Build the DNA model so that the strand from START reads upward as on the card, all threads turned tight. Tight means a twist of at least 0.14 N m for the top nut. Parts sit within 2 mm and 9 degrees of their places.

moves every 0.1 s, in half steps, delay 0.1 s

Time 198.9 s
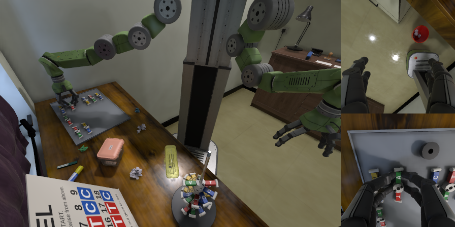C539 R352642439504600497572500570008t518489647i518513647m482518647r482481647e424560444 L617608338500600500404500528126t518574647i518426647m482426647r482574647e595574406

R502476501t500524486i500465478m500465481r500535481
R503464499t500521488i500469482m500469484r500531484
R509456489500502500500t500516491i500476487m500476489r500524489
R517454475500506500500t500517491i500474486m500474488r500525488
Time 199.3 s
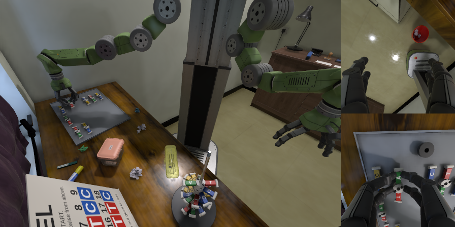C539 R352637439504600496572500570005t518491646i518512646m482517646r482483646e425560444 L617608338500600500404500528126t518574647i518426647m482426647r482574647e595574406

R526452460500508500500
R534450448500510500500t500520489i500471483m500470485r500529486
R541448436500512500500t500522488i500468481m500467483r500532484
R547446430500516500500t500523486i500466479m500466481r500533482
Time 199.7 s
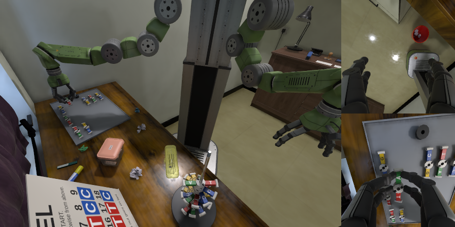C539 R357627429502600496576501565006t518490646i518512646m482517646r482483646e432563440 L617608338500600500404500528126t518574647i518426647m482426647r482574647e595574406

R552446421501518498500
R557446413499520497500t500523487m500466482
R563444407499522497500
R568444403501522498500
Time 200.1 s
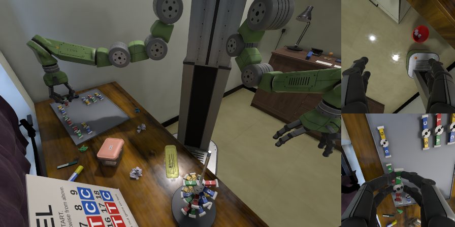C539 R367617414501600496583501556005t518491645i518512646m482517646r482483646e441565433 L617608338500600500404500528126t518574647i518426647m482426647r482574647e595574406

R571446400501524498500
R574446400499526497500
R577448399499526497500
R578448400501528498500
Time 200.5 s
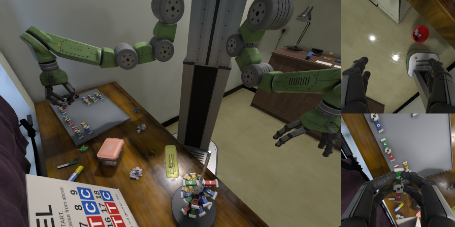C539 R384604391500600496592501538005t518491645i518512646m482517646r482483646e449564426 L617608338500600500404500528126t518574647i518426647m482426647r482574647e595574406

R581450399499530497500
R585452401499530497500
R588454404499530497500
R590454407498530499500
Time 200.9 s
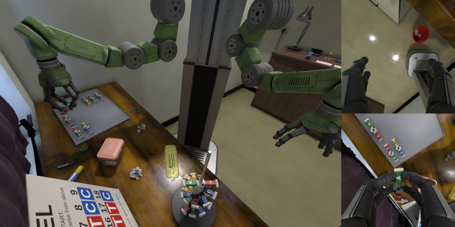C539 R399595373500600496598501520005t518491645i518512646m482517646r482483646e457560417 L617608338500600500404500528126t518574647i518426647m482426647r482574647e595574406

R594456409498530499500
R595456412498532499500
R598456414498532499500
R602458419498532499500
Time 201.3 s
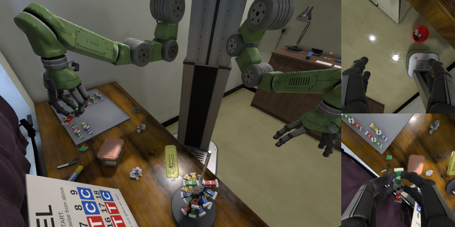C539 R421585351499600496600501494005t518491645i518512646m482517646r482483646e465554410 L617608338500600500404500528126t518574647i518426647m482426647r482574647e595574406

R606460424498530499500
R606460428498530499500
R610460433497530498500
R612462437497530498500
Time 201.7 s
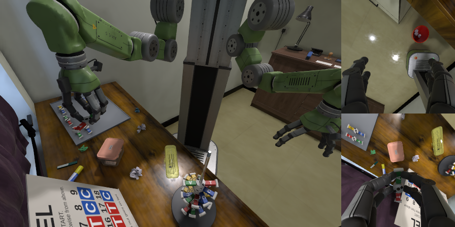C539 R443576334498600496596501472005t518491645i518512646m482517646r482483646e474546402 L617608338500600500404500528126t518574647i518426647m482426647r482574647e595574406

R618462440498530499500
R617464444498528499500
R620466448497528501500
R619468453497528501500
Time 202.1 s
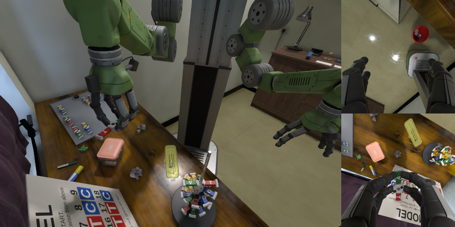C539 R468569322496600495588501452005t518491645i518512646m482517646r482483646e483539394 L617608338500600500404500528126t518574647i518426647m482426647r482574647e595574406

R617472456497526498500
R612476460497524498500
R608480464498522499500
R604486467498520499500
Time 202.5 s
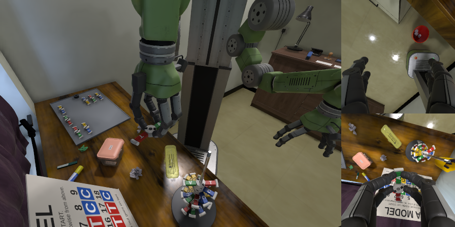C539 R493563312495600495577501436005t518491645i518512646m482517646r482483646e495533387 L617608338500600500404500528126t518574647i518426647m482426647r482574647e595574406

R595494470498520499500
R587500475498518499500
R575506480499514497500
R563510484499512497500
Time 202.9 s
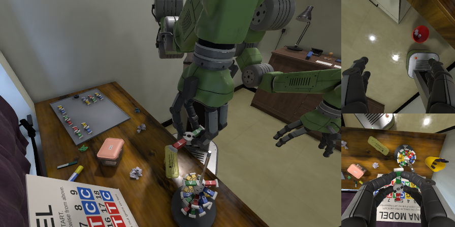C539 R514563306494600497567501426005t518491645i518512646m482517646r482483646e505530379 L618609338500600500404500528126t518574647i518426647m482426647r482574647e595574406

R549510488498510496500
R536510491498508496500
R517510499
R503508502t500517491i500473485m500474487r500526488
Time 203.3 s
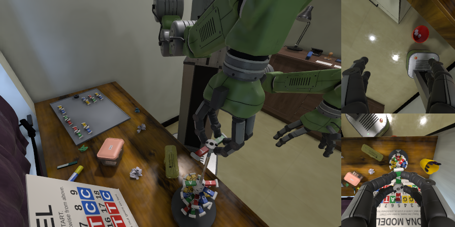C539 R524565303496600497562500422005t518491645i518512646m482517646r482483646e511532375 L618609338500600500404500528126t518574647i518426647m482426647r482574647e594574406

R498504503t500515492i500475487m500476489r500523490
hold
hold
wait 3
R494498506
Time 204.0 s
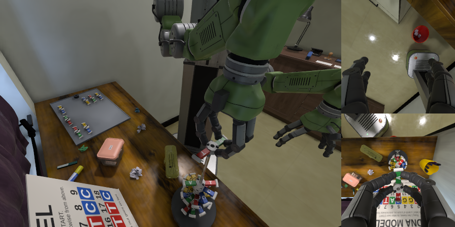C539 R524566303496600496562500422006t518490646i518512646m482517646r482483646e511533375 L617609338500600500404500528126t518574647i518426647m482426647r482574647e595574406

hold
hold
R498498503
hold
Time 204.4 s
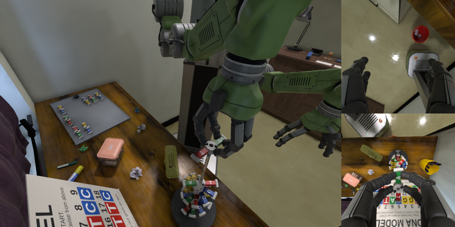C539 R524566303496600496562500422006t518490646i518512646m482517646r482483646e511533375 L617608338500600500404500528126t518574647i518426647m482426647r482574647e595574406

hold
R500500504
R500502504
R500506504
R498510503
R498514503
